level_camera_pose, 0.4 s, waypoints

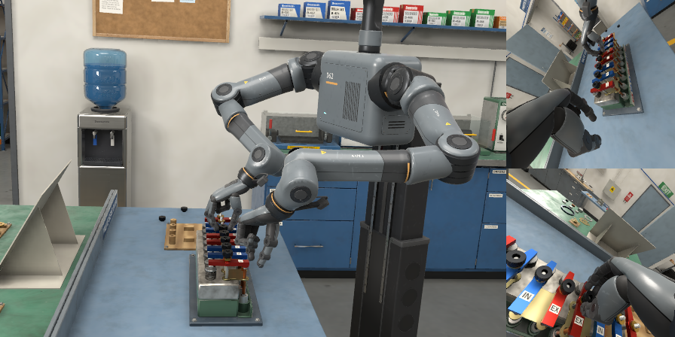R -54 542 1591, -1 100 0, -100 -1 3, 22, tips 16 28 123, 25 66 125, 6 67 124, -13 42 57. L 30 502 1263, -13 98 -11, 66 0 -75, 13, tips 16 -26 123, 25 -67 125, 6 -43 74, -13 -40 67. Base. Camera 719, 1 23 97, 100 -5 0
R487636648499600500400499503022t500500500i500500500m500500500r500500500 L508626566487598489566500425013t500500500i500500500m500500500r500500500 B500500500

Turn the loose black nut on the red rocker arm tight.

R487636648500600500427500432021t500501500m500498500 L508625566487598489566500425012i500501500
